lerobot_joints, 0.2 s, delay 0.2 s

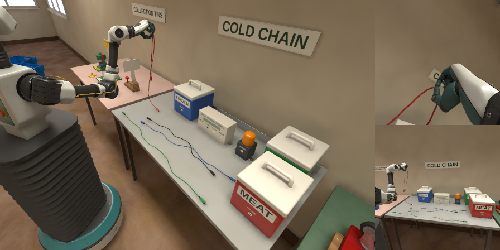R joints 66 3 94 -35 -68 14, 631 -365 538, 68 -48 -55, 45 -32 83, 0, tips 19 37 107, 20 50 108, 6 44 65, -10 42 58, -22 41 53. Torso joints 331. Base. Camera -439 -959 771, 76 25 -60, 35 -94 4
{"j1.pos": 65.6, "j2.pos": 3.1, "j3.pos": 94.4, "j4.pos": -35.3, "j5.pos": -68.0, "j6.pos": 14.2, "grip.pos": 0, "thumb_x.pos": 18.6, "thumb_y.pos": 36.8, "thumb_z.pos": 106.7, "index_x.pos": 19.6, "index_y.pos": 50.0, "index_z.pos": 108.2, "middle_x.pos": 6.3, "middle_y.pos": 44.4, "middle_z.pos": 64.6, "ring_x.pos": -10.5, "ring_y.pos": 42.2, "ring_z.pos": 57.7, "little_x.pos": -21.8, "little_y.pos": 41.4, "little_z.pos": 52.6, "t1.pos": 331.2, "forward.pos": 0.0, "left.pos": 0.0, "turn_left.pos": 0.0}

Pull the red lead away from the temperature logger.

{"j1.pos": 57.4, "j2.pos": 8.8, "j3.pos": 94.8, "j4.pos": -42.5, "j5.pos": -79.5, "j6.pos": 23.7, "grip.pos": 0, "thumb_x.pos": 18.5, "thumb_y.pos": 41.8, "thumb_z.pos": 103.8, "index_x.pos": 20.4, "index_y.pos": 45.5, "index_z.pos": 105.4, "middle_x.pos": 6.2, "middle_y.pos": 44.4, "middle_z.pos": 65.4, "ring_x.pos": -10.6, "ring_y.pos": 42.4, "ring_z.pos": 57.3, "little_x.pos": -21.4, "little_y.pos": 41.4, "little_z.pos": 52.6, "t1.pos": 331.2, "forward.pos": 0.0, "left.pos": 0.0, "turn_left.pos": 0.0}
